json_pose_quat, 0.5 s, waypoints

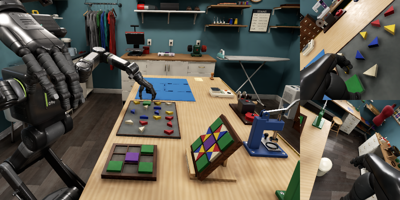R 554 -396 418, 0 0 -100, 100 0 0, 96, tips 15 -12 123, 21 106 124, 4 106 125, -13 107 122, -28 104 102. L 321 507 61, 0 0 -100, -97 -25 0, 62, tips 15 -8 124, 24 -85 125, 6 -85 125, -10 -40 66, -21 -39 60. Camera 854 -631 540, -38 85 -36, 91 41 2
{"right": {"position": [0.554, -0.396, 0.418], "rotation": [0.001, 0.708, 0.707, 0.001], "gripper": 0.096, "thumb": [0.015, -0.012, 0.123], "index": [0.021, 0.106, 0.124], "middle": [0.004, 0.106, 0.125], "ring": [-0.013, 0.107, 0.122], "little": [-0.028, 0.104, 0.102]}, "left": {"position": [0.321, 0.507, 0.061], "rotation": [0.001, -0.791, 0.612, -0.001], "gripper": 0.062, "thumb": [0.015, -0.008, 0.124], "index": [0.024, -0.085, 0.125], "middle": [0.006, -0.085, 0.125], "ring": [-0.010, -0.040, 0.066], "little": [-0.021, -0.039, 0.060]}}

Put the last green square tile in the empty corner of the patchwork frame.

{"left": {"position": [0.313, 0.532, 0.053], "rotation": [0.001, -0.809, 0.588, -0.001], "thumb": [0.015, -0.009, 0.124], "middle": [0.006, -0.086, 0.125], "little": [-0.022, -0.039, 0.059]}}
